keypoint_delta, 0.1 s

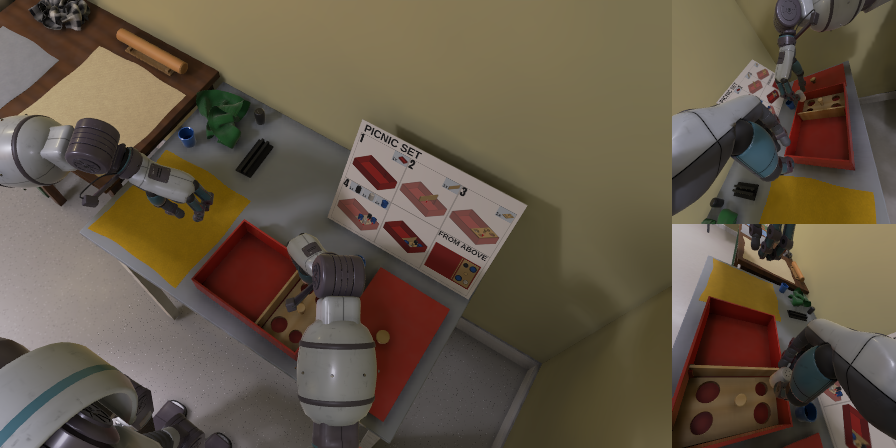R -51 1152 450, 1 100 0, -44 0 90, 23, tips 21 36 153, 30 81 155, 6 80 154. L -314 1065 557, 9 100 -1, -99 9 6, 20, tips 22 -37 153, 30 -78 154, 6 -78 155. Base. Camera 1287, 1 90 45, 100 -1 0

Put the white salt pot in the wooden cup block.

R488501453489500512511500488t501508498i500493498m500499500 L500500500496500500505499499t500500501i500500500m500500500 B500500500
